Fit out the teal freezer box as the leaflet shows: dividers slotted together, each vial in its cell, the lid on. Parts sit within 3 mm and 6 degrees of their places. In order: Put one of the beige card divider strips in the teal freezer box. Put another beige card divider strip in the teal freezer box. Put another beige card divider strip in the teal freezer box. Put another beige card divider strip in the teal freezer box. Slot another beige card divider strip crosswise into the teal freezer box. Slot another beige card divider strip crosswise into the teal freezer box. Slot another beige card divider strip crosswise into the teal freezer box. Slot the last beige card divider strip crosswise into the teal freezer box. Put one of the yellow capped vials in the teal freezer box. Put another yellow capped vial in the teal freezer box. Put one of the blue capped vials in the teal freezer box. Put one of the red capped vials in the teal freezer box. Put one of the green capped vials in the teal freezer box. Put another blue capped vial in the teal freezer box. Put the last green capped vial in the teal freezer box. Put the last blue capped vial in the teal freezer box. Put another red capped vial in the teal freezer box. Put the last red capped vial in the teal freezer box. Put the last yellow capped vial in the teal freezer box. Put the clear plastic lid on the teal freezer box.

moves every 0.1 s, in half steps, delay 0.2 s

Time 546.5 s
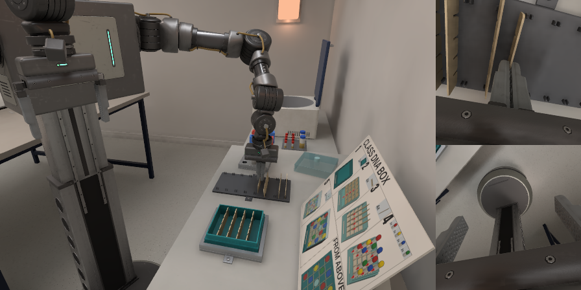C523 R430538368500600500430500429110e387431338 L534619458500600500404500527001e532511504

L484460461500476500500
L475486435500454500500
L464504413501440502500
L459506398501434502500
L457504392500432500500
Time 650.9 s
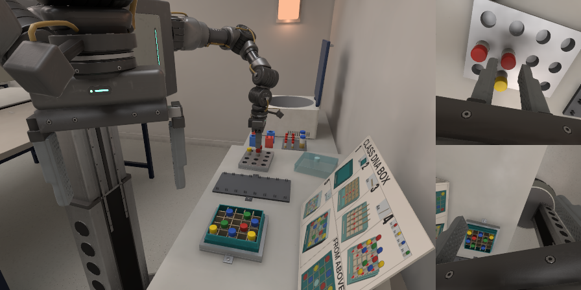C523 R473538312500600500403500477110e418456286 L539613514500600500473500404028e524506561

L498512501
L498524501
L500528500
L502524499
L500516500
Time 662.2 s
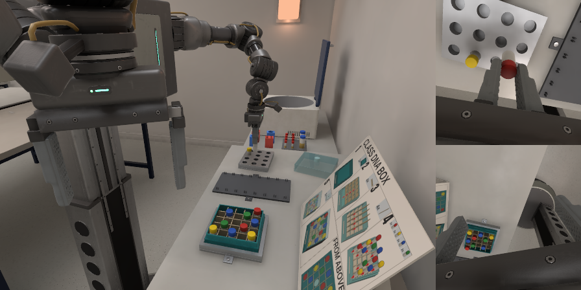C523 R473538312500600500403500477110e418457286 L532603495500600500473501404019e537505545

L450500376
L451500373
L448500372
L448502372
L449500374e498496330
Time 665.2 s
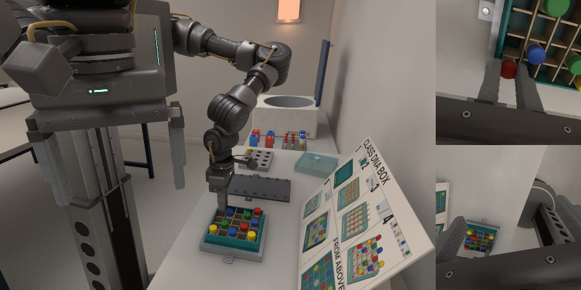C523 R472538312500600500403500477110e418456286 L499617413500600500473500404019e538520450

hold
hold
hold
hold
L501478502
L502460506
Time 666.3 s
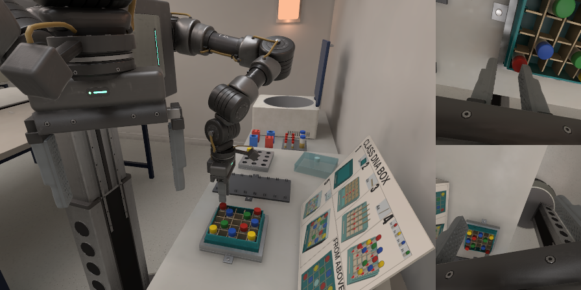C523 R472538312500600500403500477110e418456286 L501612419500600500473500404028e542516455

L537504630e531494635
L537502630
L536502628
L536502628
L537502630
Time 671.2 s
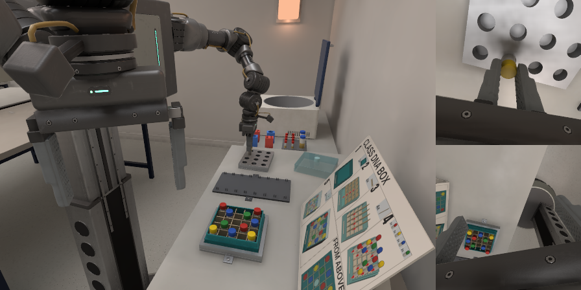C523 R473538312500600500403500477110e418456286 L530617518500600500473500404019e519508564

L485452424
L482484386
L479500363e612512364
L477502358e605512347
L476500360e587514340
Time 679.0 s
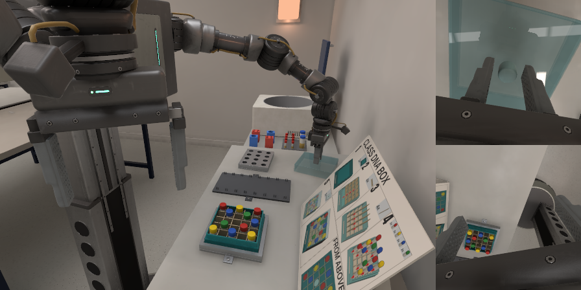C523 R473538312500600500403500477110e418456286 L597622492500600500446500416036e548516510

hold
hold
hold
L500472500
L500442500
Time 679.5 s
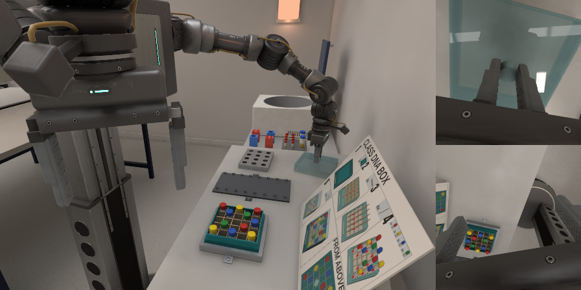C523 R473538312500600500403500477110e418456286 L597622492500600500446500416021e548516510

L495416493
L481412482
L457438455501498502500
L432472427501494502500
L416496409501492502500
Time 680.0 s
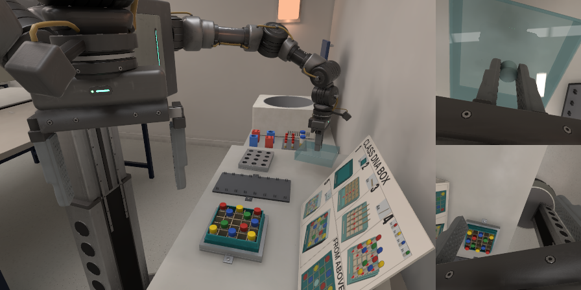C523 R473538312500600500403500477110e418456286 L594606490501600500447501415021e549505516

L411500403498490501500e504496483
L407500402498490501500
L406498401498492501500
L407500402501492502500
L408500400501492502500
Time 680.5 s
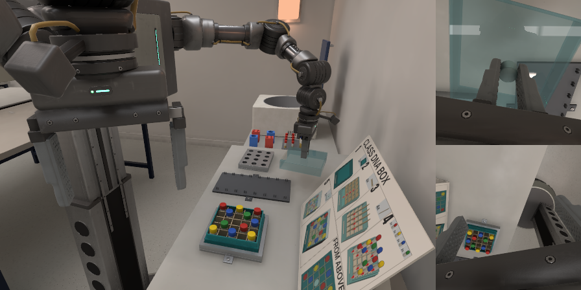C523 R473538312500600500403500477110e418456286 L573604466500600500453500412021e549503514

L409500402500492500500
L410500403500492500500
L410500403498490501500e500514407
L408500404498490501500e495512400
L408498404500492500500
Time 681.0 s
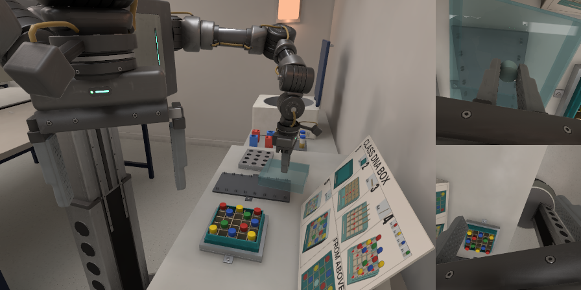C523 R473538312500600500403500477110e418456286 L549604441500600500460501408021e551507497

L407498402500492500500
L409500402500492500500e473498379
L409500402500492500500e466490378
L413498406500492500500e458498385
L415498410499492503500
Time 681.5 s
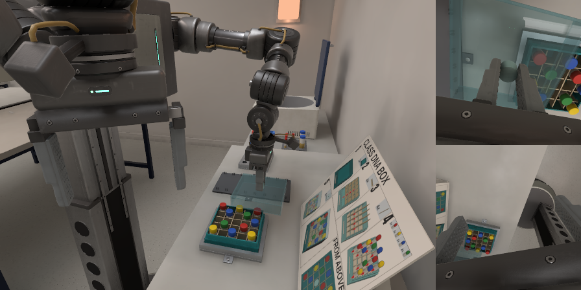C523 R473538312500600500403500477110e418456287 L523604413500600500468500405021e546509462

L431498429498494501500
L457500455500496500500
L480500478
L493500494
hold
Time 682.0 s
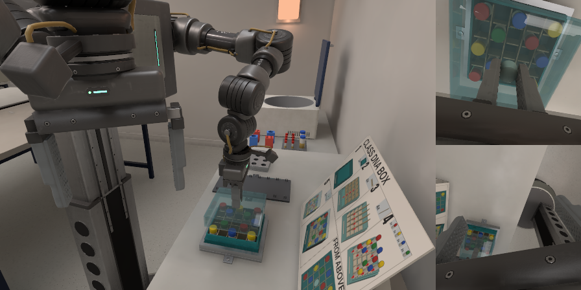C523 R472538312500600500403500477110e418457287 L508604397500600501472500404021e537511445

hold
hold
L500510500
L502522499
L503530501
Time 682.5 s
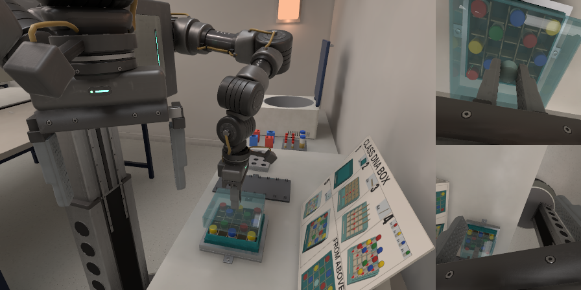C523 R473538312500600500403500477110e418457287 L508604397500600500472500404021e537511444

L503532501
L501530502
L498526501
L500522500
L498524501
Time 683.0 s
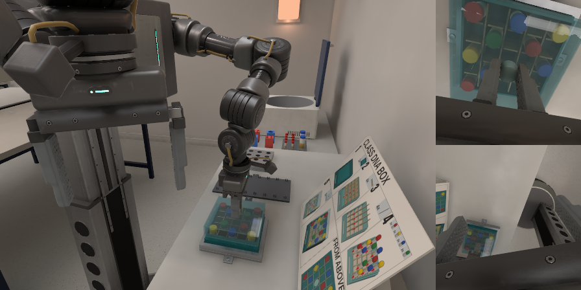C523 R473538312500600500403500477110e418457287 L508612397500600500472500404021e536516444

L501526502
L501534502
hold
hold
hold
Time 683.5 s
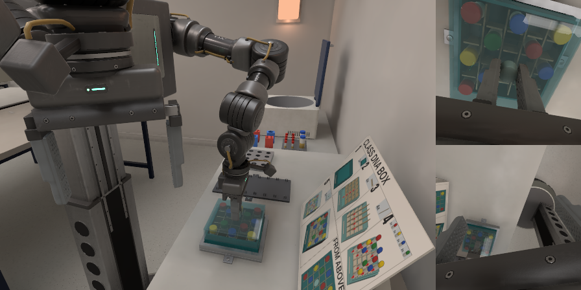C523 R472537313501600500403501477110e418456286 L508614397500600500472500404021e535518444

hold
L501534502
L501528502
L501518502
L501506502
L501496502
L501490502500498500500
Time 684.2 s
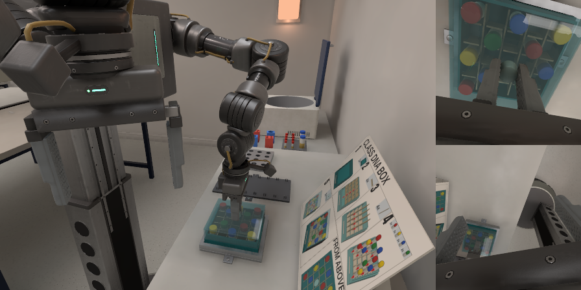C523 R472538313501600500403500477110e418457287 L508614397500600500472500404021e535518444

hold
L498492501
hold
hold
L500500500
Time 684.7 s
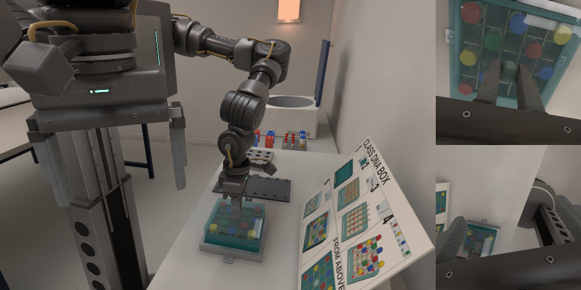C523 R473538312500600500403500477110e418457287 L508613397500600500473500404021e536517444

L500504500
L498510501500500500515
hold
hold
hold
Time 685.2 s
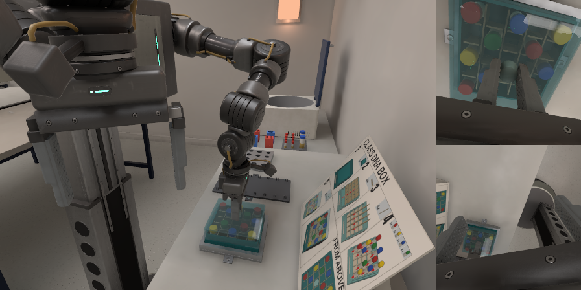C523 R473538312500600500403500477110e418456287 L508614397500600500473500404021e535518444

L502498499
L502472499
L500440500e511444500
L500402500e510402492
L498382501e510388498
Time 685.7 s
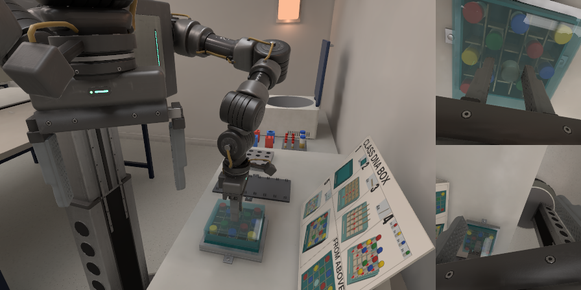C523 R473538312500600500403500477110e418457287 L508612397500600500473500404036e536517444

L498398501e506402500
L498430501e499422498
L502466499
hold
L501500502
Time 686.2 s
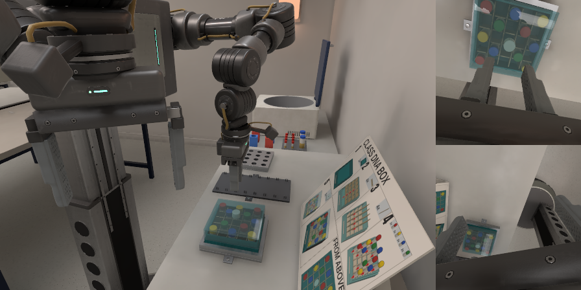C523 R472538312500600500403500477110e418456286 L508588397500600500473500404036e537493444

hold
hold
hold
hold
hold
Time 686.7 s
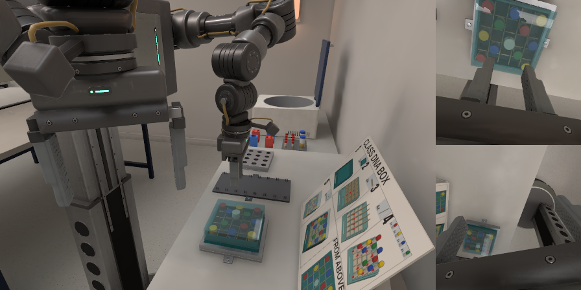C523 R473538312500600500403500477110e418456286 L508586397500600500473500404036e537491444

hold
hold
hold
hold
hold
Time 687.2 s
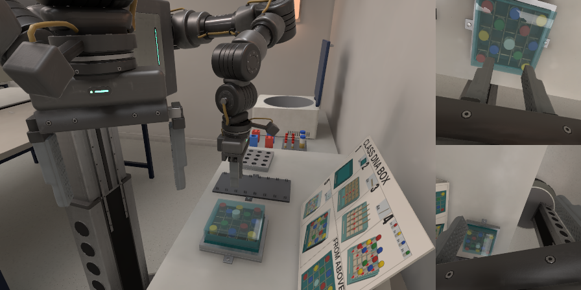C523 R473538312500600500403500477110e418456286 L508586397500600500473500404036e537491444

hold
hold
hold
hold
hold
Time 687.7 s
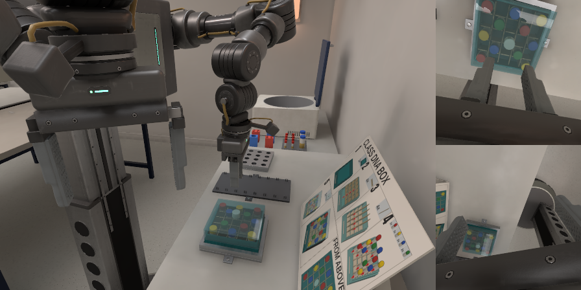C523 R473538312500600500403500477110e418456286 L508586397500600500473500404036e537491444

done
